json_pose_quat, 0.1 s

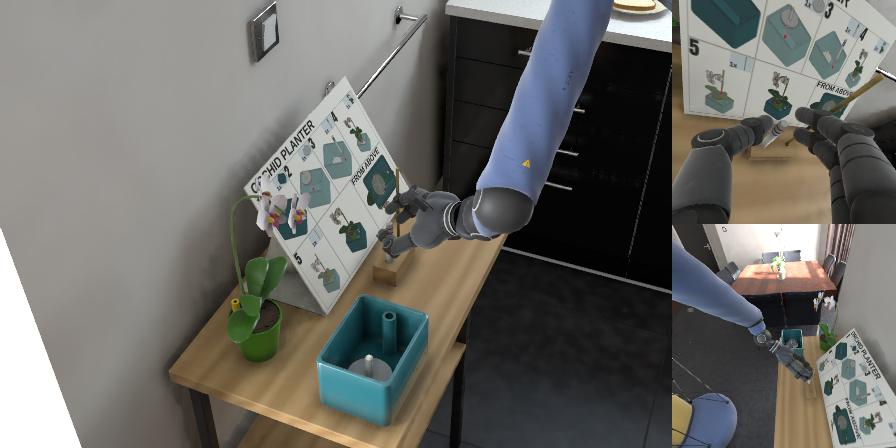R 901 -187 140, 67 -49 -55, -33 -87 37, 27, tips 0 -25 177, 15 24 178, -15 24 178. Base. Camera 685 1084 1206, 19 -75 -64, -98 -21 -4
{"arm": {"position": [0.901, -0.187, 0.140], "rotation": [0.247, 0.878, -0.076, 0.404], "gripper": 0.027, "thumb": [0.000, -0.025, 0.177], "index": [0.015, 0.024, 0.178], "middle": [-0.015, 0.024, 0.178]}, "base": [0.000, 0.000, 0.000]}

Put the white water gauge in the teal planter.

{"arm": {"position": [0.903, -0.190, 0.137], "rotation": [0.246, 0.878, -0.075, 0.405]}}
